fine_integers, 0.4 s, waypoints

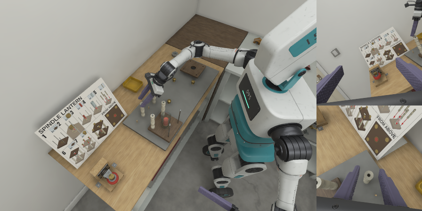R 635 -125 170, 54 15 -83, 27 -96 0, 46. L 418 418 315, 83 -55 -7, -53 -75 -40, 128. Base. Camera 553 500 1012, -1 -58 -82, -100 0 2
63495,-12538,16979,-29011,-4029,-8821,4640,41789,41824,31489,19433,-10610,20566,12800,0,0,0

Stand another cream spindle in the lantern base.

63474,-12625,13785,-29010,-4024,-8824,4640,41788,41817,31495,19432,-10610,20567,12800,-13,0,-4
